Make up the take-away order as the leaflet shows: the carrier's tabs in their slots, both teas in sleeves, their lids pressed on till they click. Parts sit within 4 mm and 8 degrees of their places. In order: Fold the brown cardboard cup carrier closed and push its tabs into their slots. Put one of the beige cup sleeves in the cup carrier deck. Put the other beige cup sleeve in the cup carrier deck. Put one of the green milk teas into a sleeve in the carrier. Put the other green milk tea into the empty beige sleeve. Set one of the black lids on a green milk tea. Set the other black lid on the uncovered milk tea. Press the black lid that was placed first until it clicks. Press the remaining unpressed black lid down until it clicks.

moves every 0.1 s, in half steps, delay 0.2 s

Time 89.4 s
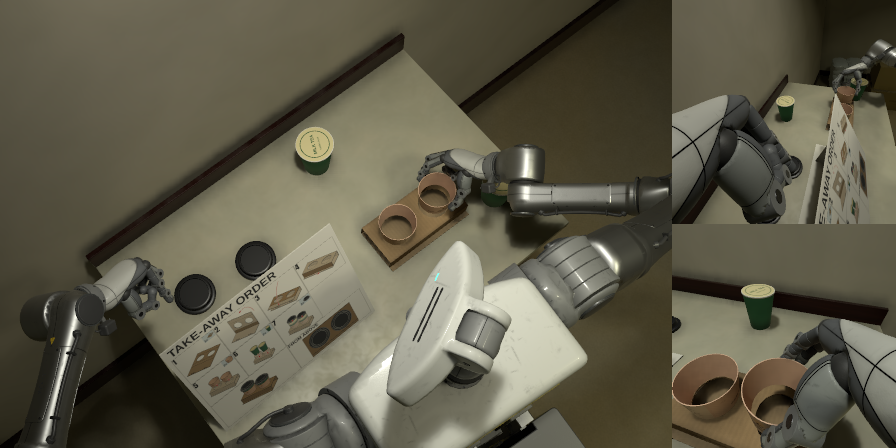C570 R551919425459586469440500580077t511504634i526597635m507597636r489543570e660841385 L419855347548586487473500404000t522453587i519449634m506453580r489457571e395797245

R499500498
hold
hold
R502512499
R504524500
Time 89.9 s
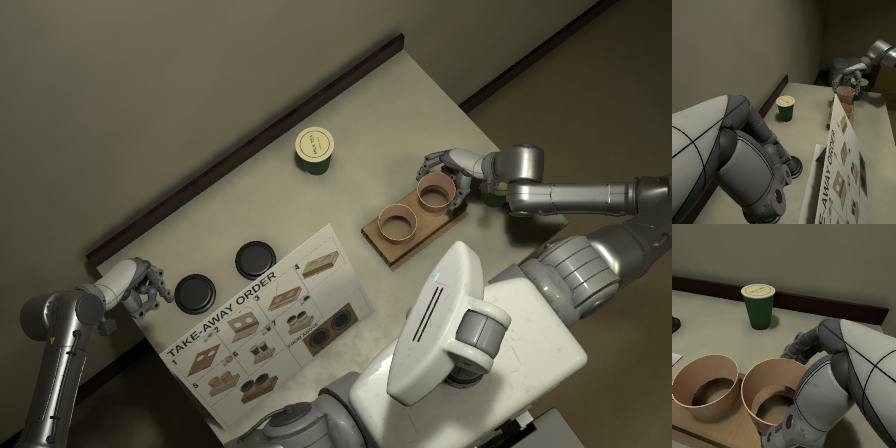C570 R551919425459586469440500580077t511504634i526597635m507597636r489543570e660841386 L419855347548586487473500404000t522453587i519449634m506453580r489457571e395797245

R503526501
R502522499
R502518499
R502516499
R501508497
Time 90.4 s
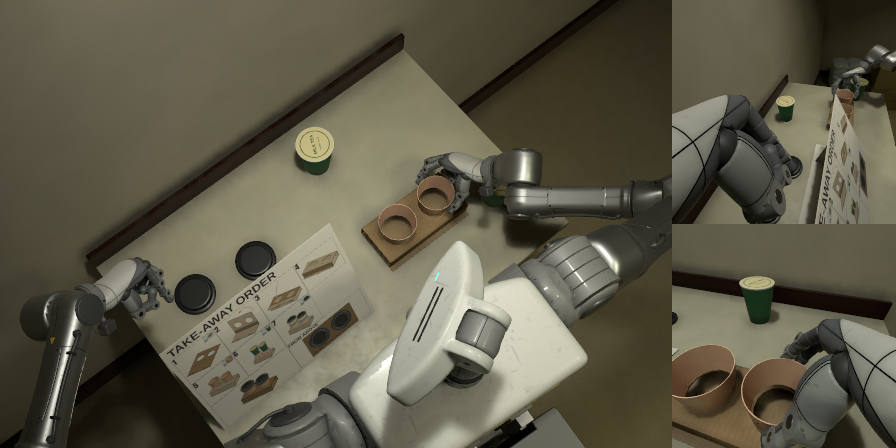C570 R551926425459586468440500580077t511504634i526597635m507597636r489543570e658845385 L419855347548586487473500404000t522453587i519449634m506453580r489457571e395797245

hold
hold
hold
R502500499t500501500i500499500
Rt500501500i500499500
Rt500499500i500501500m500501500
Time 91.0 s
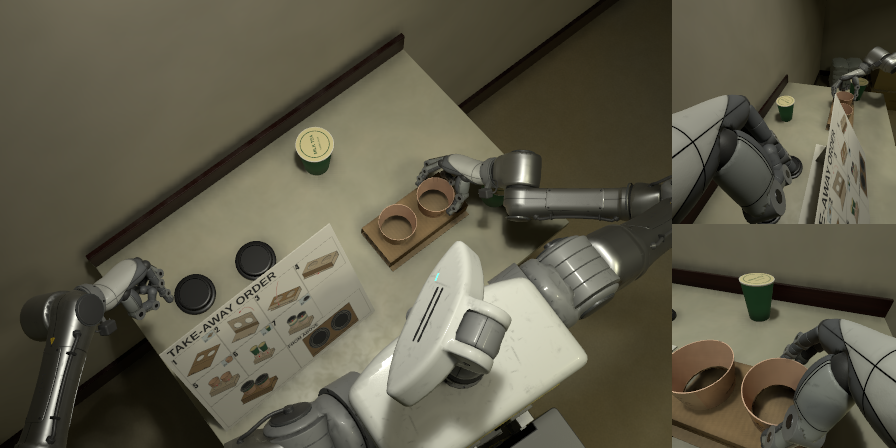C570 R551927425459586469440500580077t511504634i526597635m507597636r489543570e658846385 L419855347548586487473500404000t522453587i519449634m506453580r489457571e395797245

hold
Rt500499500i500502500m500502500
Rt500498500i500502500m500502500
Rt499495500i500505500m500505500
R502494499t499492500i500508500m500508500r500500501
R501474497t499491500i500510500m500510500
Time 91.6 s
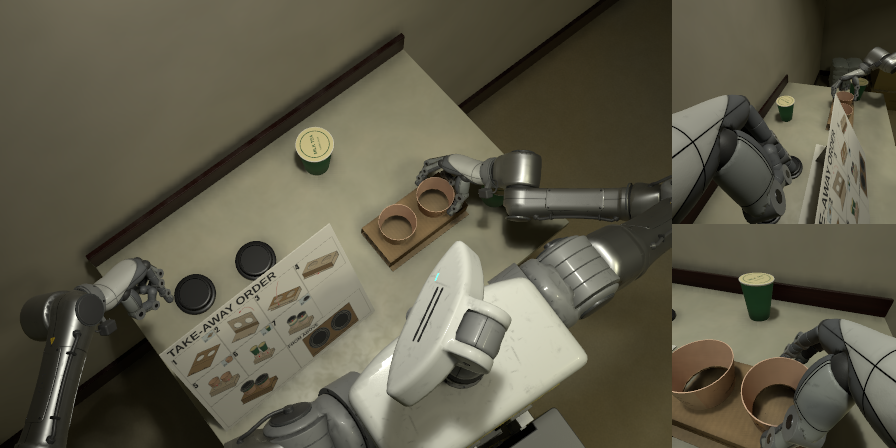C570 R551927425459586469440500580084t510501634i526601635m507600636r489543570e658846385 L419855347548586487473500404000t522453587i519449634m506453580r489457571e395797245

R497450499t499492499i500508499m500509499r500500501
R483428506502502499500r500500501
R466420512502504499500m500503500e495476527
R442438522501508497500
R422464531500510496500
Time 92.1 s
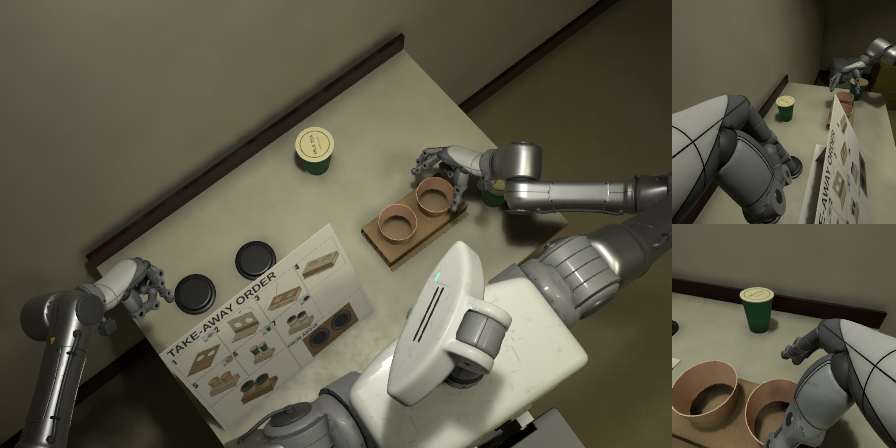C570 R549915427459586470441500581103t509490633i526608636m507612635r489543571e660842386 L419855347548587487473500404000t522453587i519449634m506453580r489457571e395797245

R409482537503510496500
R407494538503512496500
R407498538503512496500
R409496537505512496500
R408496535505512496500
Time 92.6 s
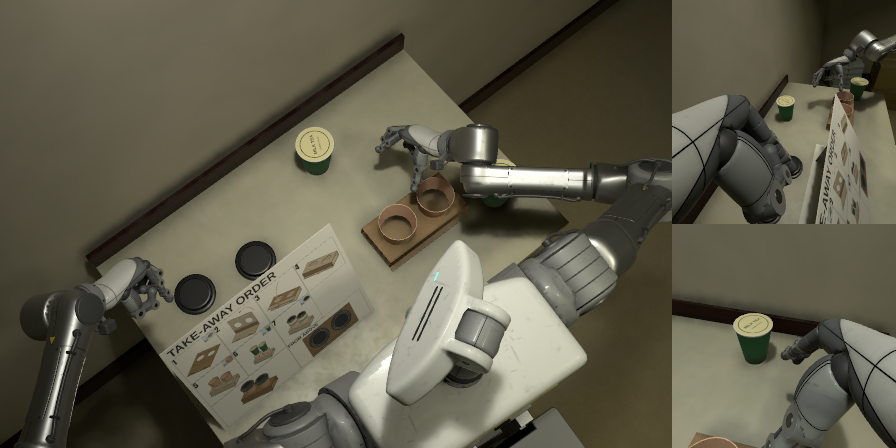C570 R526909436459588474449501586103t509490633i526608636m507613635r489543571e645851395 L419855347548586487473500404000t522453587i519449634m506453580r489457571e395797245

R408498535505512496500e397538530
R407498538505512496500e394530529
R407498538503512496500e394526524
R413504535503512496500e395520517
R420508532505510497500e401516512
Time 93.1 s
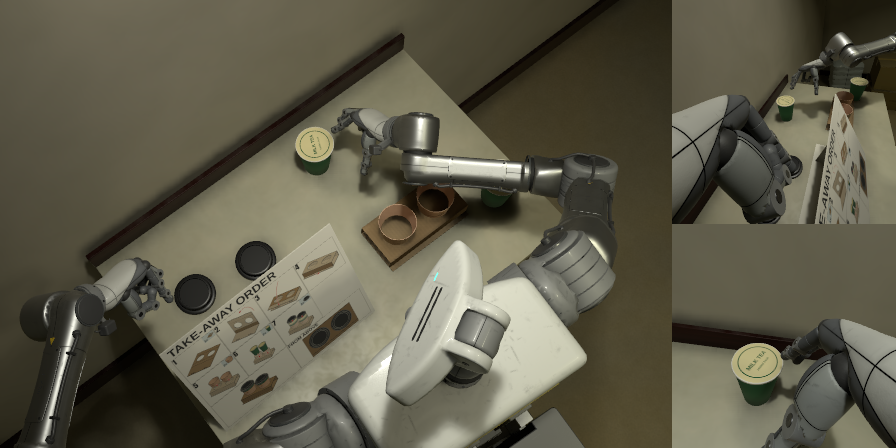C570 R500908448461590481459501591103t509490633i526608636m507613635r489543571e618863404 L419855347548587487473500404000t522453587i519449634m506453580r489457571e395797244

R441512524504508498500
R463518516502506499500
R484512508502504499500
hold
hold
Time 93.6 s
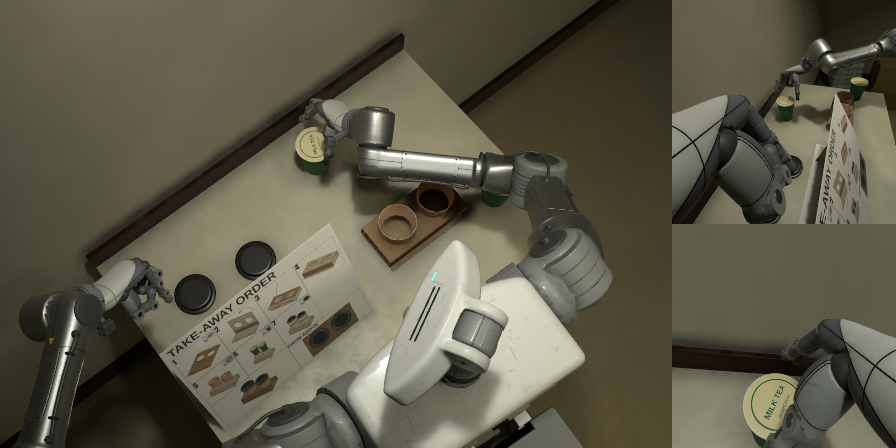C570 R482912455462591485466501594103t509490633i526608636m507613635r489543571e595867407 L418855347548586487473500404000t522453587i519449634m506453580r489457571e396797244

hold
hold
hold
R504500500
hold
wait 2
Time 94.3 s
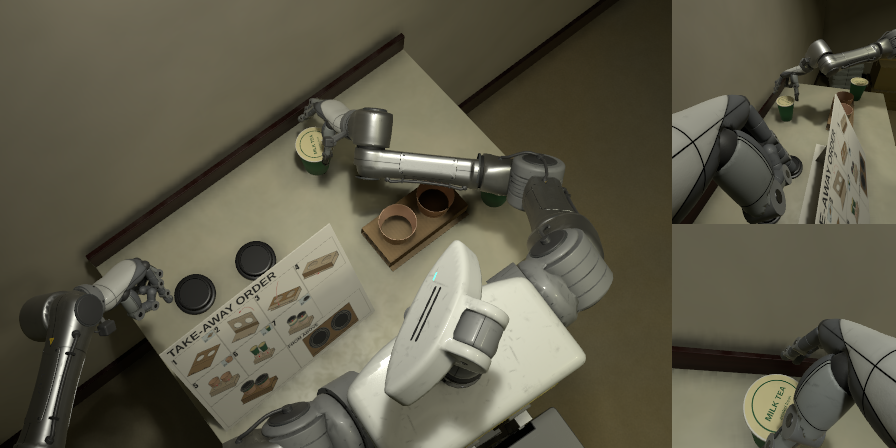C570 R482912455462591486466501594103t509490633i526608636m507613635r489543571e594867406 L418855347549586487473500404000t522453587i519449634m506453580r489457571e396797244

R503516501t501507501i500501499m500496500
R502534499t502511501i500498499m500493500
R504538498t502512501i500495499m500490500
R504532498t502511500i500494499m500490500
R504518498t500502500i500493499m500490500
